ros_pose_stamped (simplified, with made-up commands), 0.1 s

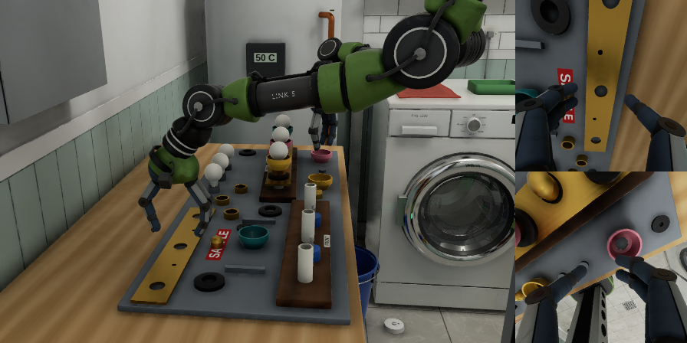R 375 -392 82, 0 1 -100, -42 -91 -1, 40, tips 0 -29 145, 12 28 146, -12 28 146. L 633 133 67, 0 0 -100, 100 0 0, 66, tips 0 42 146, 12 -41 147, -12 -41 147. Base. Camera 373 971 470, 12 -94 -33, -99 -13 -1
right_pose: {position: {x: 0.3751, y: -0.3915, z: 0.0821}, orientation: {x: -0.977, y: 0.212, z: 0.001, w: 0.006}}
right_gripper: {position: 0.0403}
right_thumb: {thumb_x: 0.0000, thumb_y: -0.0292, thumb_z: 0.1451}
right_index: {index_x: 0.0115, index_y: 0.0284, index_z: 0.1464}
right_middle: {middle_x: -0.0115, middle_y: 0.0281, middle_z: 0.1462}
left_pose: {position: {x: 0.6330, y: 0.1333, z: 0.0673}, orientation: {x: 0.709, y: 0.705, z: 0.001, w: 0.001}}
left_gripper: {position: 0.0663}
left_thumb: {thumb_x: 0.0000, thumb_y: 0.0422, thumb_z: 0.1457}
left_index: {index_x: 0.0115, index_y: -0.0412, index_z: 0.1468}
left_middle: {middle_x: -0.0115, middle_y: -0.0412, middle_z: 0.1468}
base: {forward: 0.0000, left: 0.0000, turn_left: 0.000}

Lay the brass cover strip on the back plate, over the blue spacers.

right_pose: {position: {x: 0.3746, y: -0.4547, z: 0.0754}, orientation: {x: -0.960, y: 0.280, z: 0.001, w: 0.001}}
right_gripper: {position: 0.0406}
right_thumb: {thumb_x: 0.0000, thumb_y: -0.0297, thumb_z: 0.1451}
right_middle: {middle_x: -0.0115, middle_y: 0.0282, middle_z: 0.1462}
left_pose: {position: {x: 0.6331, y: 0.1334, z: 0.0673}, orientation: {x: 0.709, y: 0.706, z: 0.001, w: 0.000}}
left_gripper: {position: 0.0671}
left_thumb: {thumb_x: 0.0000, thumb_y: 0.0431, thumb_z: 0.1457}
left_index: {index_x: 0.0115, index_y: -0.0420, index_z: 0.1464}
left_middle: {middle_x: -0.0115, middle_y: -0.0420, middle_z: 0.1464}
base: {forward: -0.0001, left: -0.0001, turn_left: 0.000}
